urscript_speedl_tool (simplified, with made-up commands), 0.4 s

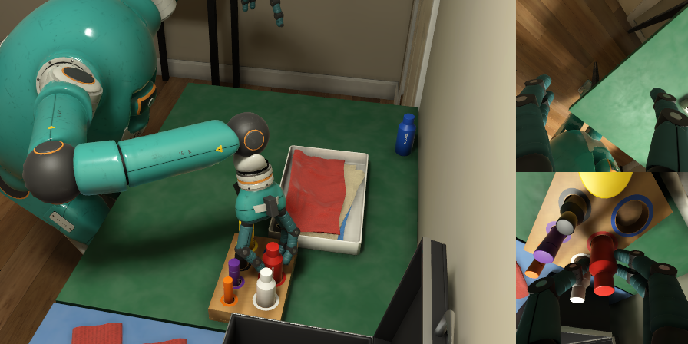R 21 772 739, 17 95 -26, 84 0 54, 29, tips 0 -23 145, 12 23 146, -12 22 147. L 14 644 1500, 8 100 -2, 54 -6 -84, 126, tips 0 75 145, 12 -74 146, -12 -74 146. Base. Camera 847, 0 62 79, 100 0 0

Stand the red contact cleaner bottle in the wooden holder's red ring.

right: speedl(in_tool([0.002, 0.000, 0.007, 0.00, 0.00, 0.00]), a=5)
right: rq_move(189)
right: set_thumb([0.000, -0.029, 0.007])
right: set_index([0.000, 0.020, 0.004])
right: set_middle([0.000, 0.025, 0.005])
left: speedl(in_tool([0.000, 0.000, 0.000, 0.00, 0.00, 0.00]), a=5)
left: rq_move(0)
left: set_thumb([0.000, 0.000, 0.000])
left: set_index([0.000, 0.000, 0.000])
left: set_middle([0.000, 0.000, 0.000])
set_base([0.000, 0.000, 0.000])
